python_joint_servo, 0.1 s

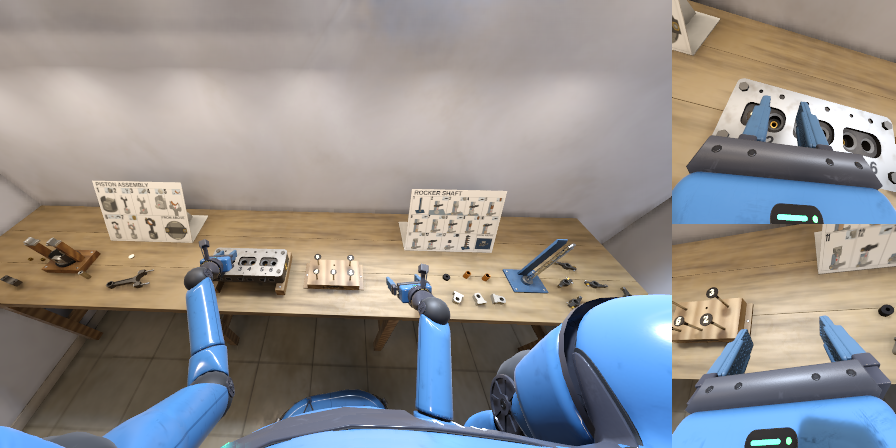R joints 22 -20 121 18 -54 157, 461 -307 168, 76 -4 -65, -5 -100 0, 94. L joints 18 13 82 25 -45 148, 676 340 159, 81 -5 -58, -7 -100 -1, 38. Torso joints 801. Base. Camera 108 -11 906, 66 -10 -74, -15 -99 0
right.servo_j([0.377, -0.356, 2.109, 0.306, -0.941, 2.740])
right.gripper.move(0.094)
left.servo_j([0.316, 0.225, 1.430, 0.436, -0.792, 2.589])
left.gripper.move(0.038)
torso.move(0.801)
base.move(0.000, 0.000, 0.000)

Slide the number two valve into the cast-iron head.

left.servo_j([0.243, 0.167, 1.509, 0.441, -0.817, 2.585])
